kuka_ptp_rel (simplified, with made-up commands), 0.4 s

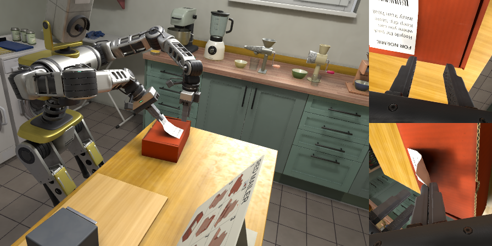R joints 108 21 -104 121 -123 72 12, 447 9 132, 65 20 -74, -74 -5 -67, 0. L joints 115 12 -123 66 -53 78 43, 535 83 127, -3 -2 -100, -2 100 -2, 40. Torso joints 379. Base. Camera 773 -940 648, -20 86 -47, 96 28 10

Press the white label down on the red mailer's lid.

R: PTP_REL {A1 -1.91, A2 -1.06, A3 -2.68, A4 1.23, A5 -4.12, A6 -0.08, A7 3.62}
L: PTP_REL {A1 -3.09, A2 -9.09, A3 0.73, A4 -4.92, A5 0.93, A6 0.20, A7 6.99}
